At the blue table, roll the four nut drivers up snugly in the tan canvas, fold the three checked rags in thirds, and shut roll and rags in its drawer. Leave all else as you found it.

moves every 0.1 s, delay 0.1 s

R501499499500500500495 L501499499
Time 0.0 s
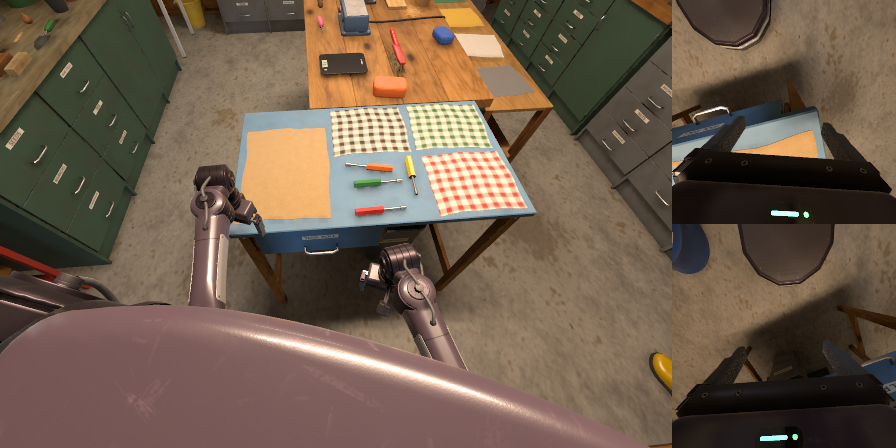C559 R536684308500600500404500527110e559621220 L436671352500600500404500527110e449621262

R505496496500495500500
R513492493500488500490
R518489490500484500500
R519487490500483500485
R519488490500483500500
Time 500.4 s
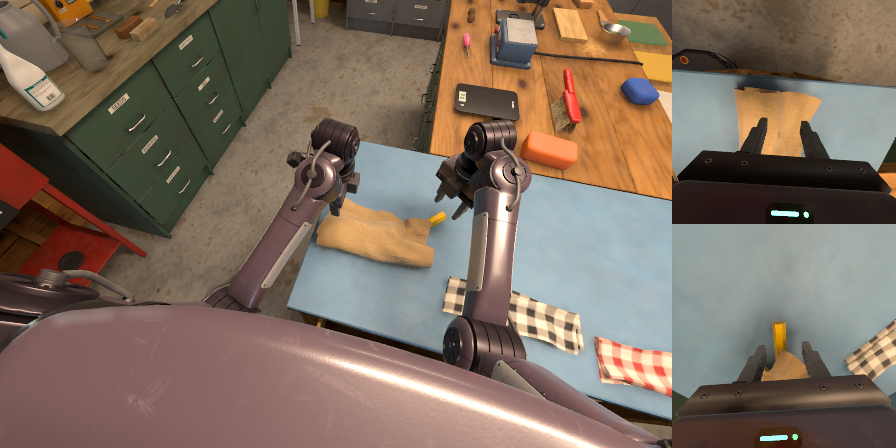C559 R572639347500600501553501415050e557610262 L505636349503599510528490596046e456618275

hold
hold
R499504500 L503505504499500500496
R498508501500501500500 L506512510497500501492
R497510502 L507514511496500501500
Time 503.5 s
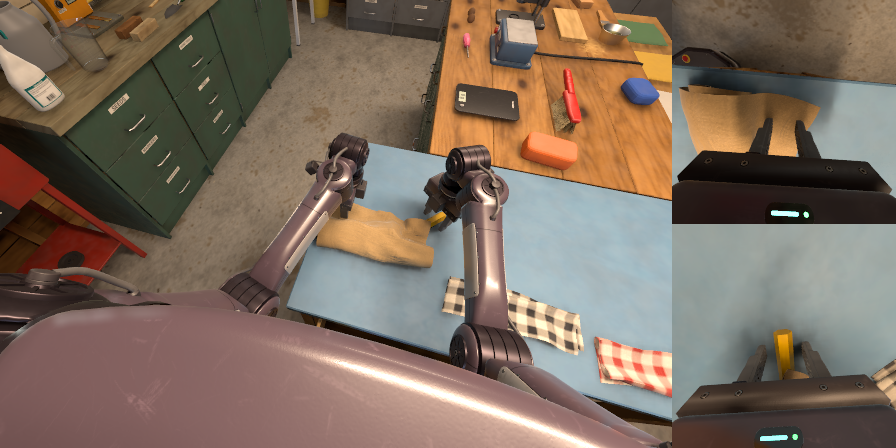C559 R570655349500600500550500413050e560612260 L511656358500600500528500596031e464615281

hold
R499499499500500500493
hold
R500499499500500500493
hold
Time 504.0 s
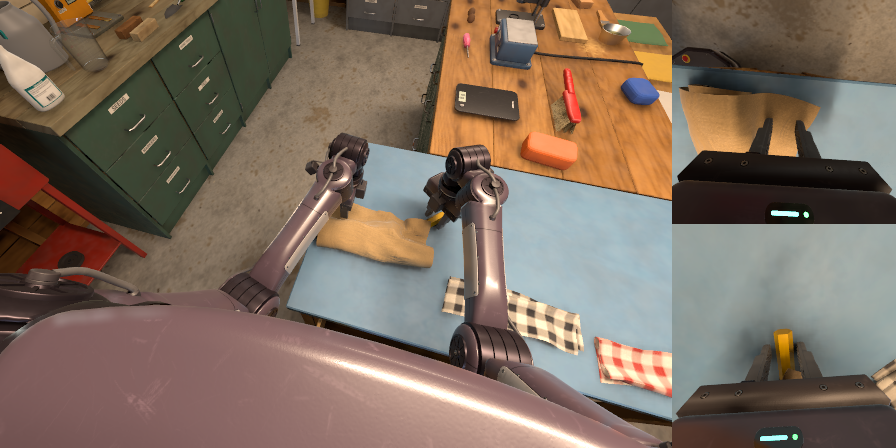C559 R570655349500600500550500413030e560611260 L511656358500600500528500596031e464615281

R500499499500500500493
hold
R500499499501500499493
hold
R499500498500500500500
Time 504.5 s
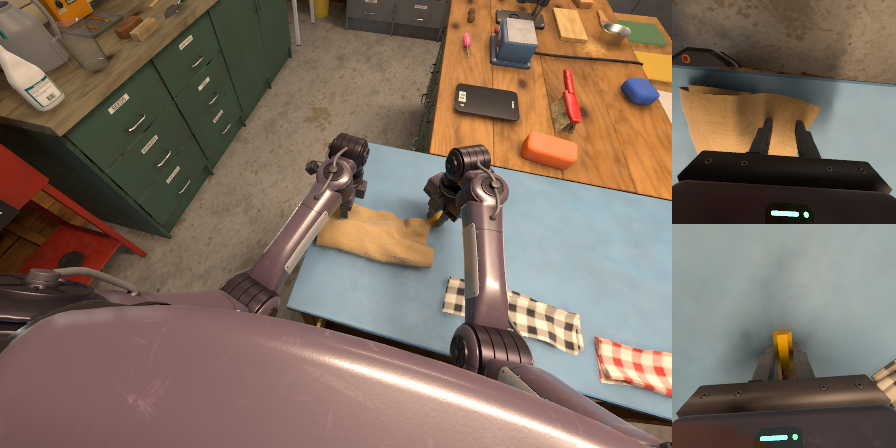C559 R570655349500600500550500413024e560612260 L511656358500600500528500596031e464615281

hold
hold
L499499499
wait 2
R501499500
R503498501
R504497501
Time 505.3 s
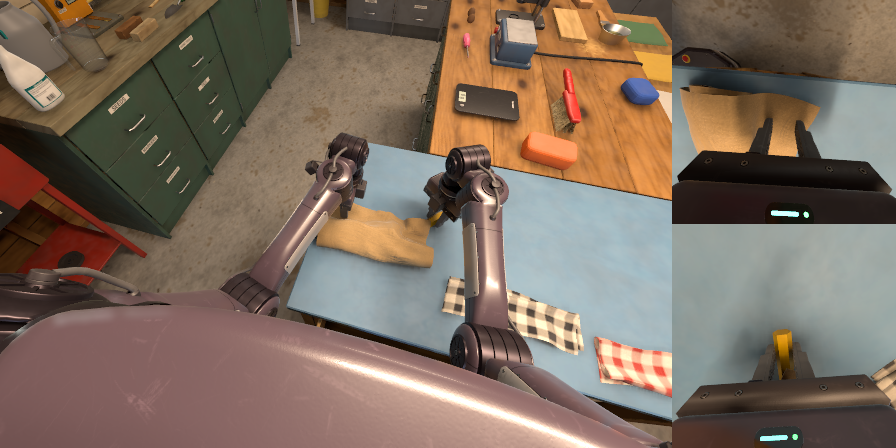C559 R570655349500600500550500413024e560612260 L511656358500600500528500596031e464615281

R504497501
R504498502
R505498502
R505498502
R504498502
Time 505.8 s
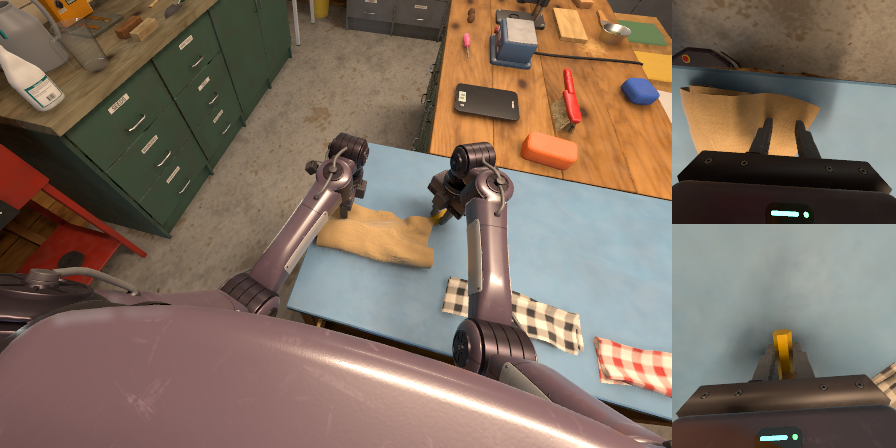C559 R573655350500600500550500413024e561611261 L510656358500600500528500596031e464615281

R504499502
R504499502
R504498501
R504498501
R505499502
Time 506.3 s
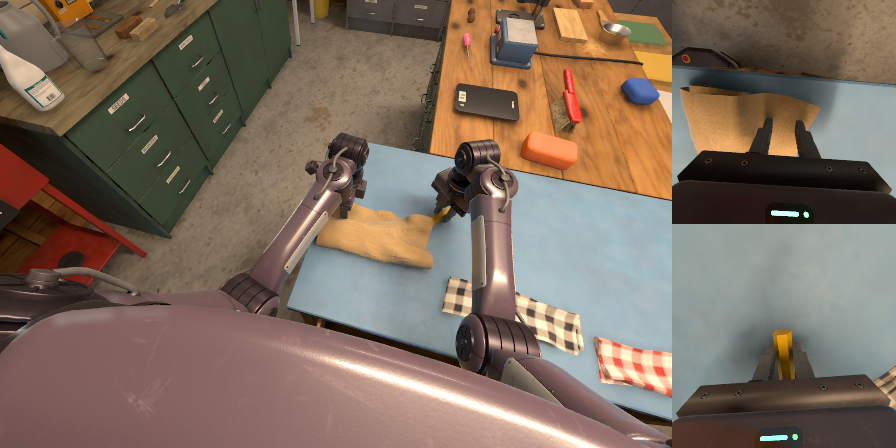C559 R575654352500600500550500413024e562610263 L510656358500600500528500596031e464615281

R505499502
R505499501
R504499501
R504499502
R504498502
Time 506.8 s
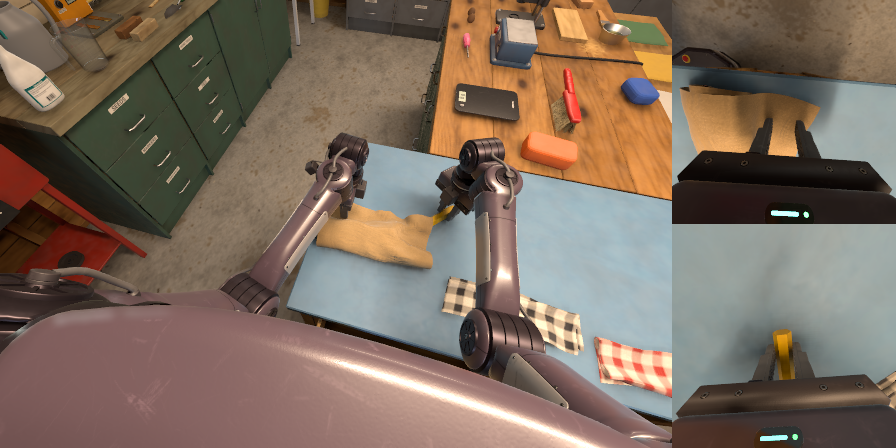C559 R578655353500600500550500413024e564608265 L510656358500600500528500596031e464615281

R505498502
R504499501
R504499501
R504499502
R504499502
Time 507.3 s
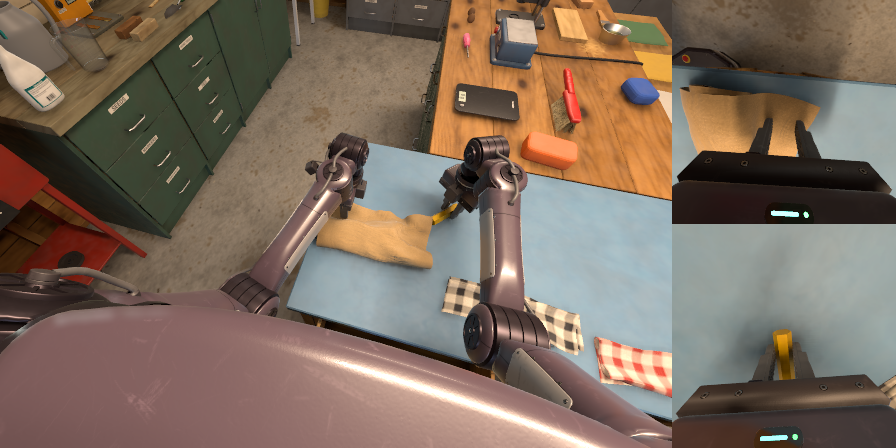C559 R581654355500600500549500413024e565607266 L510656358500600500528500596031e464615281

R504499502
R504498501
R502498500
hold
hold
R505499501500501500500
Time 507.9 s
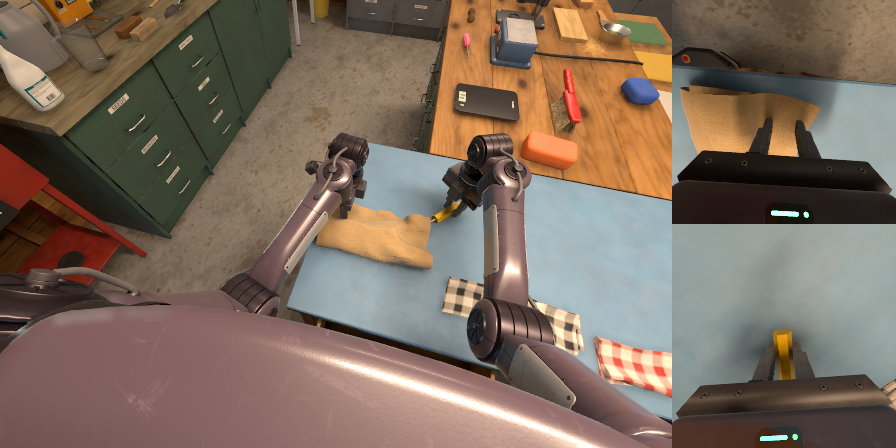C559 R583654356500600500550500413024e566606268 L510656358500600500528500596031e464615280

R511499504500503500500
R514498505500504500500
R514498505500505500500
R514498504500506500500
R515498502501506500500
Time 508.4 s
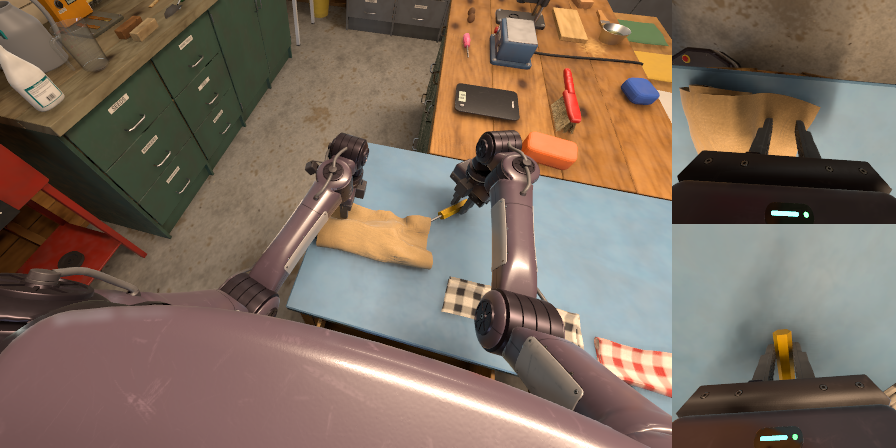C559 R589654359500600500544500410024e569603270 L510656358500600500528500596031e464615280

R518498499501509500500
R521498496500511500500
R522498494500512500500
R521498493500513500500
R518498490500513499500
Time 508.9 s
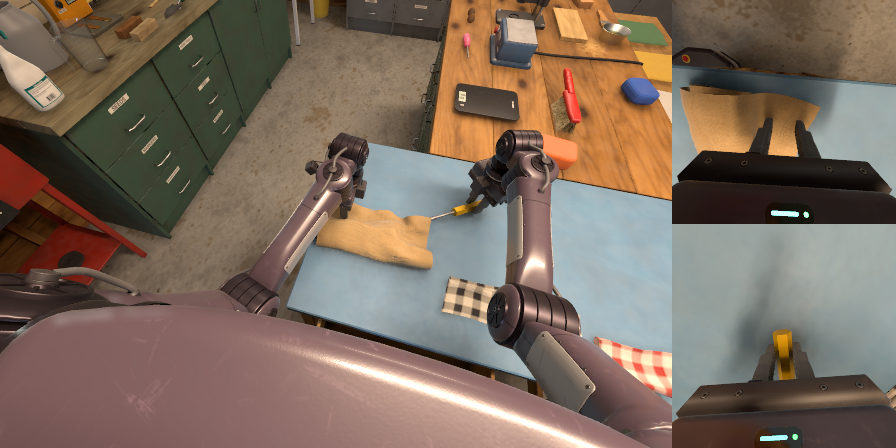C559 R600654358500600500527500404024e574601271 L510656358500600500528500596031e464615280

R515498488500512499500
R514499487500512500500
R514499486500513500500
R513499485500513500500
R511499484500512500500
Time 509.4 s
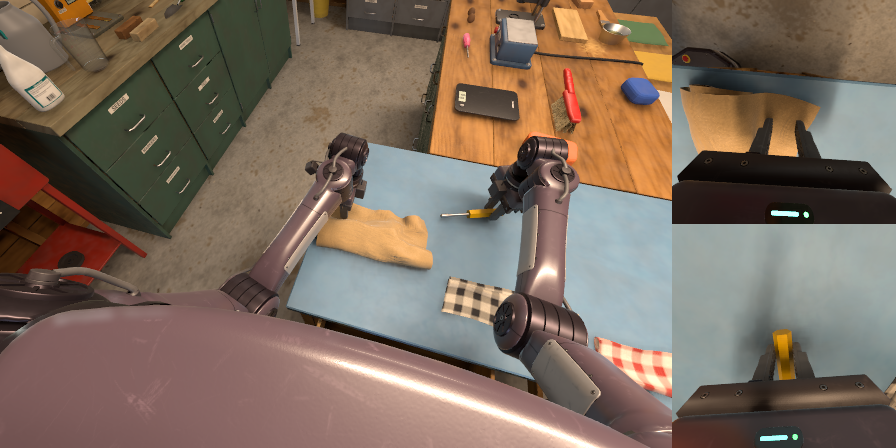C559 R609654352500600500503500400024e576604268 L510656358500600500528500596031e464615280

R510499484500512500500
R508500483500512500500
R507500482500512500500
R506501483499511500500
R504501489499507500500
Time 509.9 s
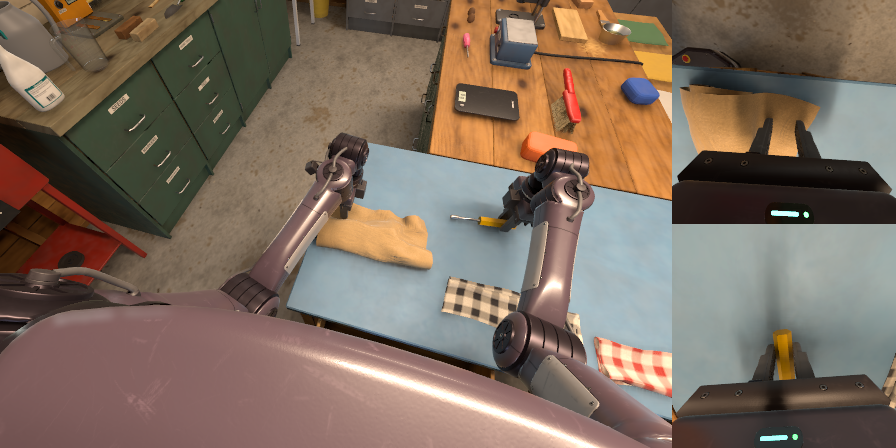C559 R615654343500600500479500402024e576608261 L510656358500600500528500596031e464615281

R501502496500503500500
hold
hold
hold
hold
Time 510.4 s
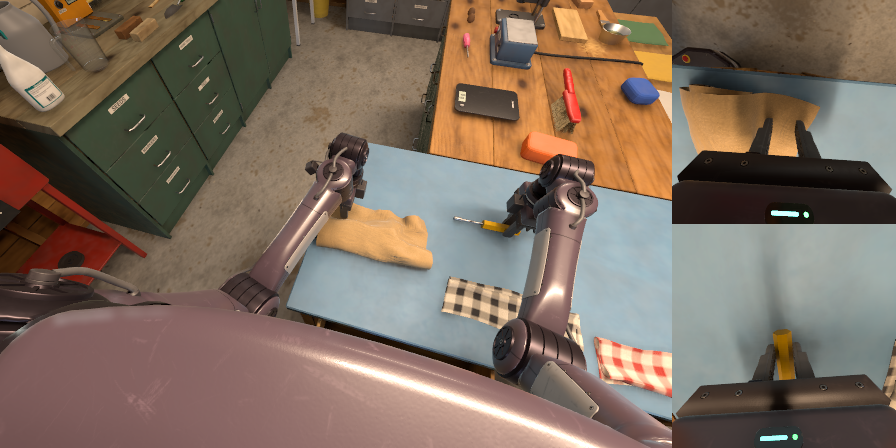C559 R616655341500600500472500404024e576609260 L510656358500600500528500596031e464615281

hold
R499499498500500500510
R499499499500500500506
R499499499
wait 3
R499499499500500500510
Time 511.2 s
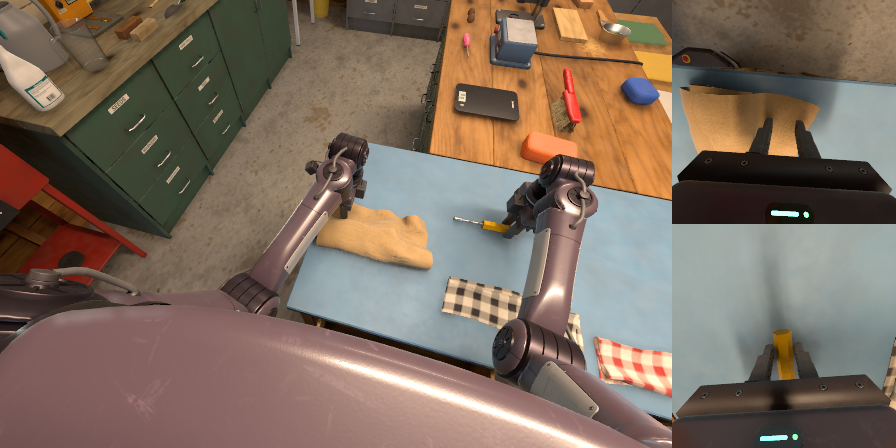C559 R616655341500600500472500404030e576609260 L510656358500600500528500596031e464615281

hold
hold
hold
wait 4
R499488499
R499476499500500500505
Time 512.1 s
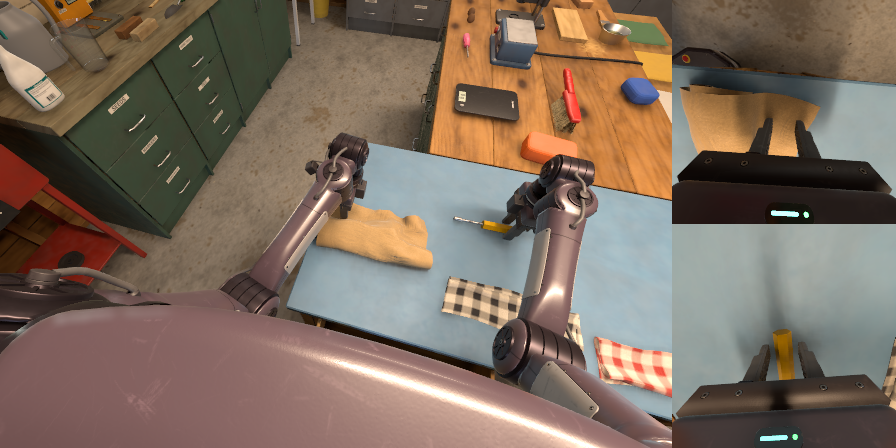C559 R616655341500600500472500404040e576609260 L510656358500600500528500596031e464615281

R497472499
R493475499500500500506
R481480500
R469486501
R462492502
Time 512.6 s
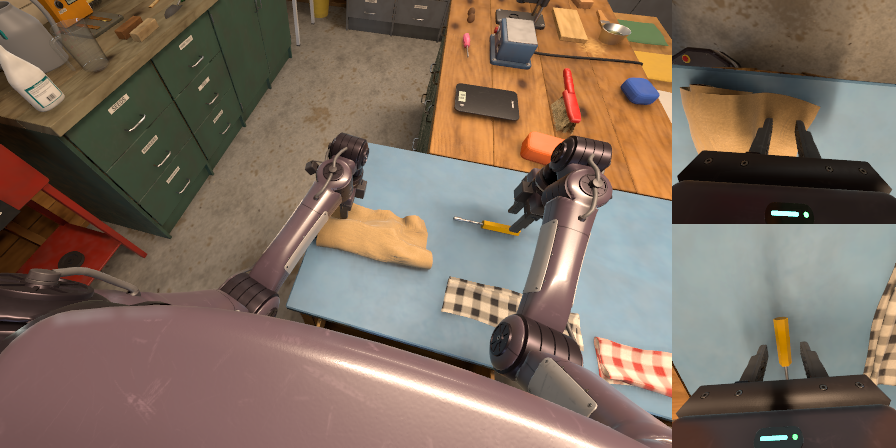C559 R612643341500600500472500404046e574609261 L510656358500600500528500596031e464615281

R460497502
R458499501
R458498501500500500503e491504496
R458498501
R459499501
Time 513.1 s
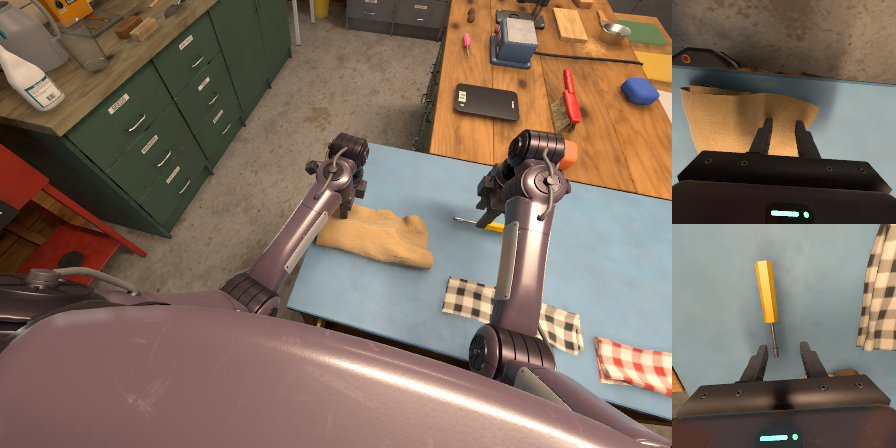C559 R590641343500600500472500404046e567612258 L510656358500600500528500596031e464615281

R459499502
R459498502
R459498501
R460500501
R470506501
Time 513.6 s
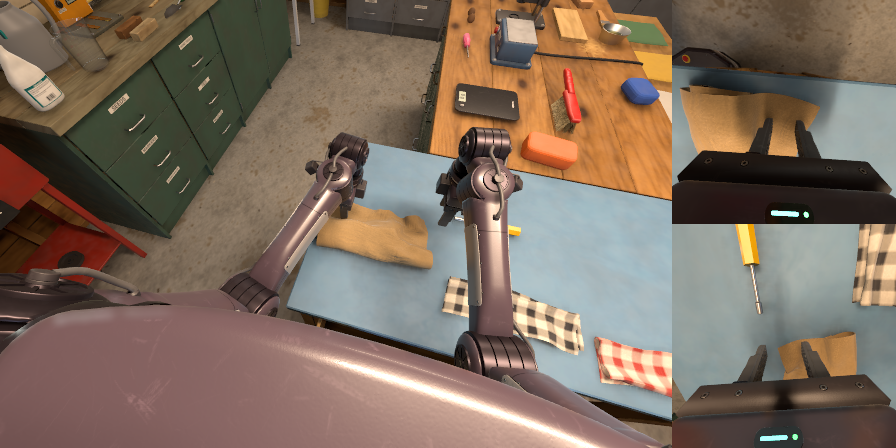C559 R568640344500600500472500404049e561613258 L511656358500600500528500596031e464615281

R481511500
R491508499
hold
hold
hold
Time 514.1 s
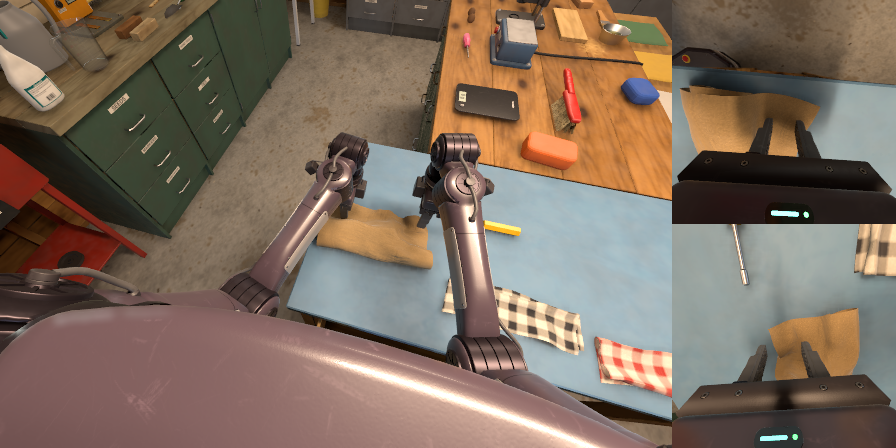C559 R558644345500600500472500404049e558613257 L511656358500600500528500596031e464615281

R500506498500500500492
R500513498500500500485
R500515498
R500514498501500500484
R500513498
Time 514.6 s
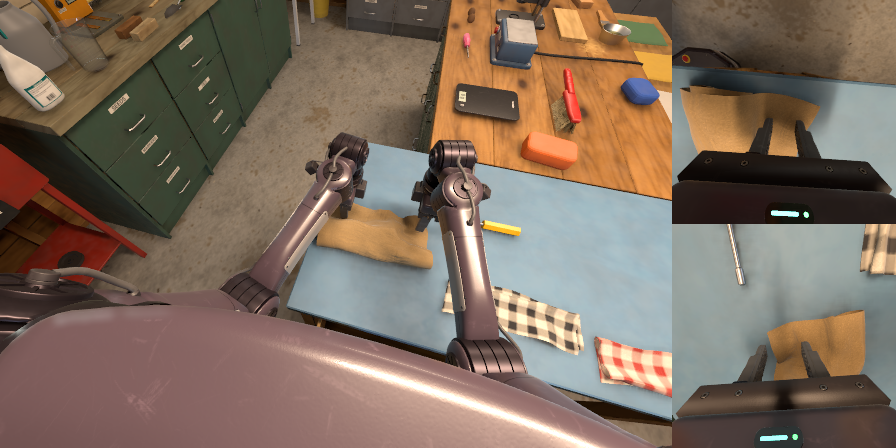C559 R558648344500600500472500404049e558614256 L511656358500600500528500596031e464615281

R500511498500500500497
R500510499
R500509499
R500505499
hold
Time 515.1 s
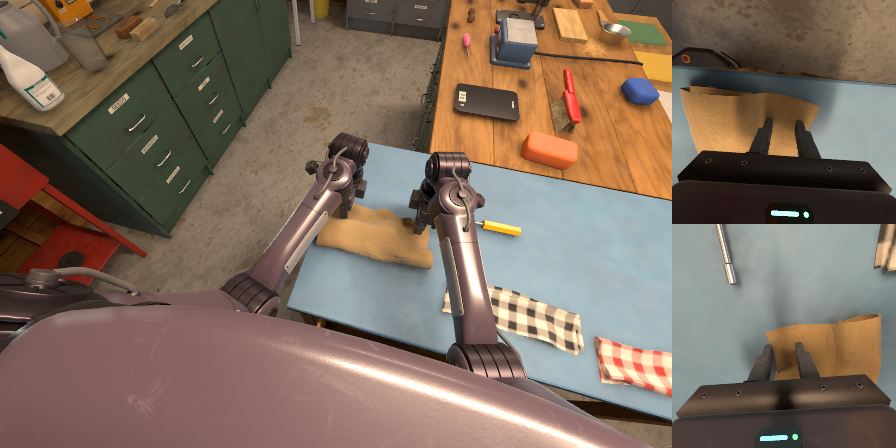C559 R558655344500600500472500404032e558615254 L511656358500600500528500596031e464615281

hold
hold
R500501499 L500501499
R500503499 L500503499
R500503499 L500503499
R500503499 L500504499
